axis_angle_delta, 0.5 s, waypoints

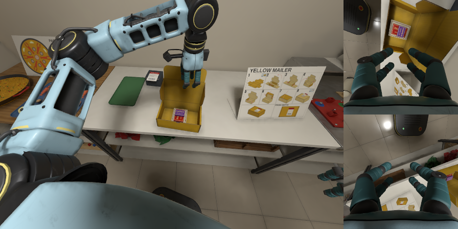R 299 -359 241, 0 24 -97, 0 97 24, 36, tips 19 -26 131, 19 26 131, -19 26 131, -19 -26 131. L 508 98 312, 18 5 -98, 88 43 18, 30, tips 18 23 131, 19 -23 131, -19 -23 131, -19 23 131. Base. Head 20 52. Camera 124 25 585, 58 22 -78, 35 -94 0

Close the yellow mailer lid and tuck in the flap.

right position: 0.0 0.0 -0.1; rotation: -0.99 -0.11 0.00 0.1; gripper: 3.7; thumb: 0.1 0.0 0.1; index: 0.0 0.1 0.1; middle: 0.0 0.0 0.0; ring: 0.0 0.0 0.0
left position: 4.2 5.8 3.0; rotation: 0.14 -0.06 -0.99 15.9; gripper: 3.0; thumb: 0.0 0.0 0.0; index: 0.0 0.0 0.0; middle: 0.0 0.0 0.0; ring: 0.0 0.1 0.0
base: 0.0 -0.1 0.0
